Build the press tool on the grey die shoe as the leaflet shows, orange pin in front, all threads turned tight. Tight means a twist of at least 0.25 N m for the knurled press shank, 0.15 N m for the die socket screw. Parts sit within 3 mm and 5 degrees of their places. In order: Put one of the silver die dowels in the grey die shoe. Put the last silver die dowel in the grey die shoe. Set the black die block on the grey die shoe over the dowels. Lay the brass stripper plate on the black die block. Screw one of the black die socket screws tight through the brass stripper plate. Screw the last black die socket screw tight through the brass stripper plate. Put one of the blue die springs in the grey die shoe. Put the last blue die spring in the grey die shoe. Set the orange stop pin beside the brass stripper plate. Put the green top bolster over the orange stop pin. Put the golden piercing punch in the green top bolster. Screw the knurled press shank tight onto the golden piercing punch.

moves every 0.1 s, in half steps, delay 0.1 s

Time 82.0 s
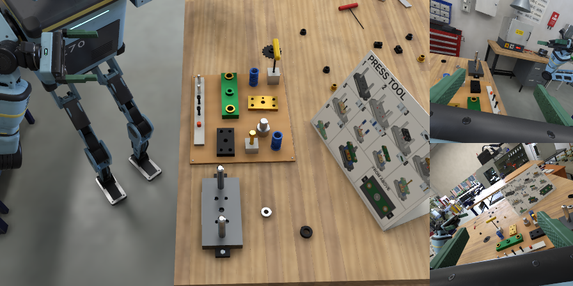C554 R418679454599510510506534406110e338742423 L505695539468507405405492531110e477744623

hold
R498492501 L500492500
R499476503499500498500e491476499 L499478503e501488493
R497460503e484456504 L497460503497500499500e500474489
R497446503497500499500e485444506 L497446503e501460491
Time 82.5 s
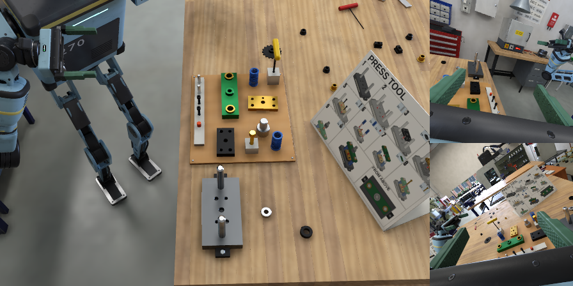C554 R418675455599509510506533406110e337739423 L505691539468507405405493531110e478742623

R497444503e488442507 L498444501499500498500e504454494
R499450503e483448511 L498450501e500454496
R500458500500500500500e479456517 L500460500e496458500
R500460500e477458518 L501462502e496458500
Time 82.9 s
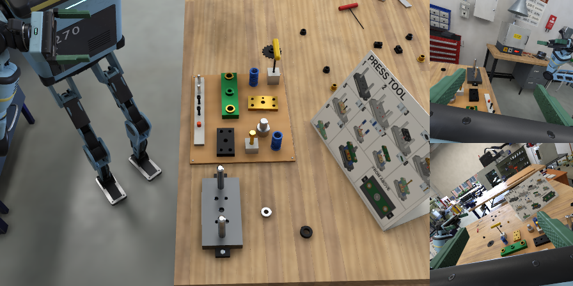C554 R417663455599509510507532406110e334727424 L505679540468506405405494532110e478733621

R499464498e476460521 L502464499e494456502
R502478495503500501500e470470527 L503478497503500501500e491462504
R506498493503500503500e470486527 L504496494503500503500e488474503
R506508493 L504506494
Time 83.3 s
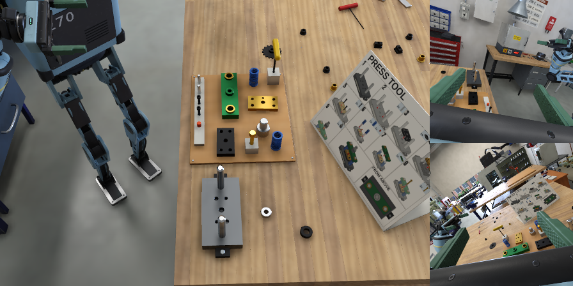C554 R417656455599509510507533406110e329718429 L505673540468507406405493532110e477723621

R503508497
L501500502
hold
hold
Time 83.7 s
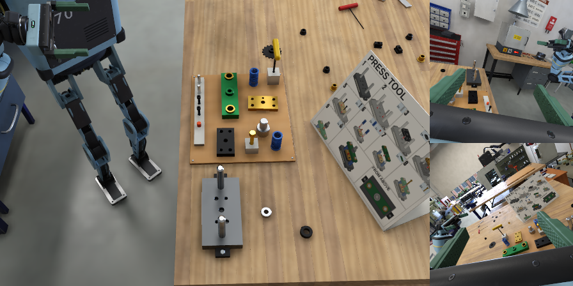C554 R418658454599510510506534406110e327718431 L506674539468507406405492532110e476723621

B501499501
B502497502
B504494504
R499500498 B506490506
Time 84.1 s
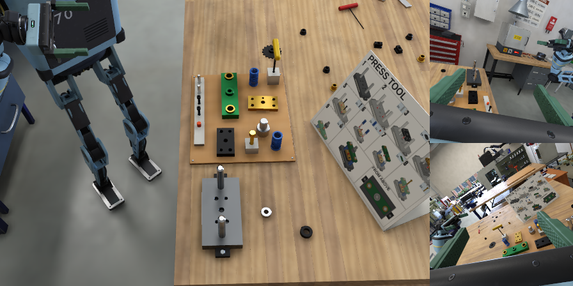C554 R418658454599510510506533406110e327718430 L505674539468507405405492531110e476722621

B507487508
B509485509
B511483511
B513480513
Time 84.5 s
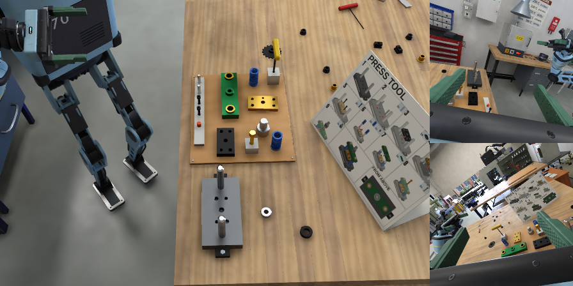C554 R418658448599510513509533406110e327718424 L503674536471507405405492529110e472722618

L501500497 B514477515
B516475516
B517473517
B518471518
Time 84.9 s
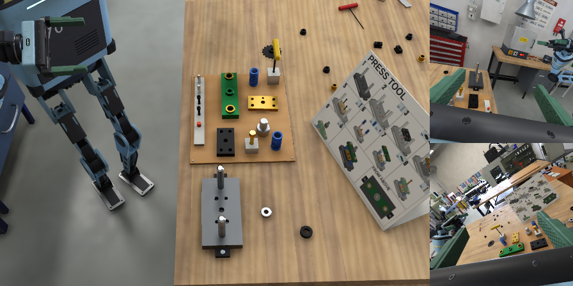C554 R419658439598510517513533407110e330718411 L500674530475507403403492524110e465722611

B519468520
B521467521
B522466522
B523465523
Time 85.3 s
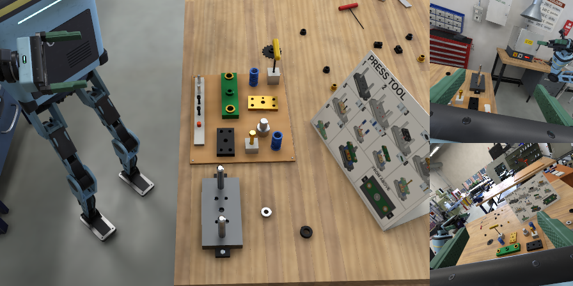C554 R420658427597510523519533408110e333718394 L495674523481507402402492518110e456722602

B523463524
B523463524
B524462524
B525462524
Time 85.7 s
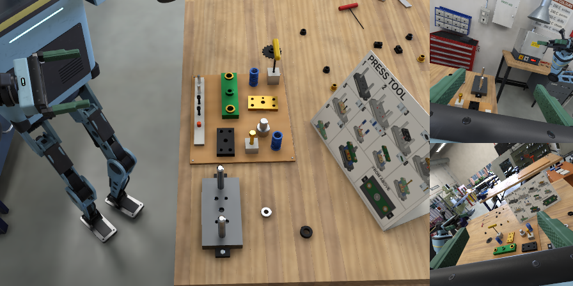C554 R424658413595510530526533409110e338718373 L491674514489507401401492511110e446722590

B525461525
B524462525
B524462525
B524462524
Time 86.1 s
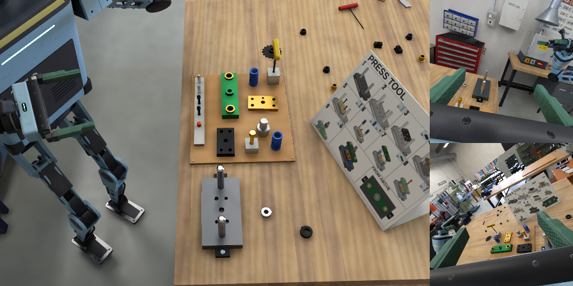C554 R428658398592510538533533412110e346718353 L488674504496507400400492503110e437722577

B523463523
B523464523
B522465522
B521467521
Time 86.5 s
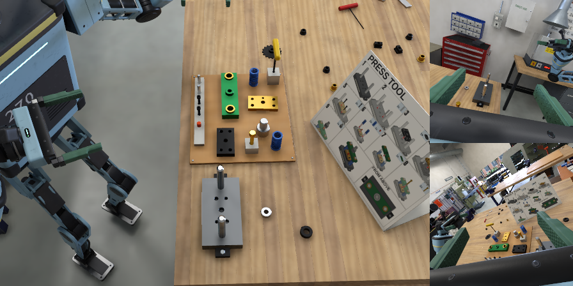C554 R433658385589510544539533414110e354718333 L485674495503507400400492496110e429722563

B520469520
B519470520
B517472518
B516474516
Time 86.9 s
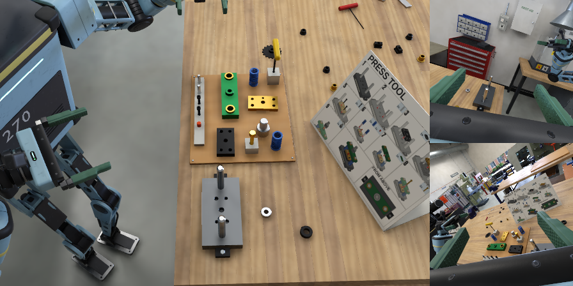C554 R438658374586510550544533417110e363718317 L483674487509507401401492490110e423722551

B515476515
B514479514
B512481512
B510484510
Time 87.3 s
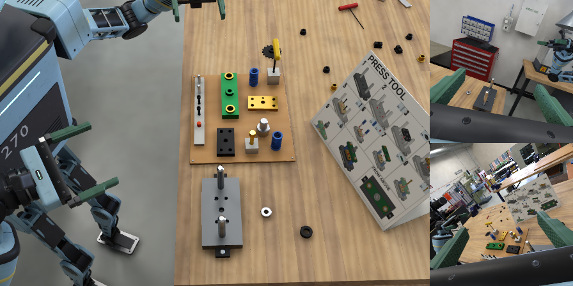C554 R442658366584510553548533419110e370718305 L482674481514507401401492486110e419722542

B508487508
B506490507
B504492505
B503495503
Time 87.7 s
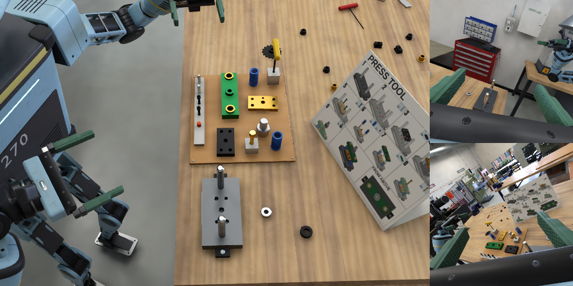C554 R444658362583510555550533420110e374718299 L481674478516507402402492483110e417722537

hold
hold
hold
hold
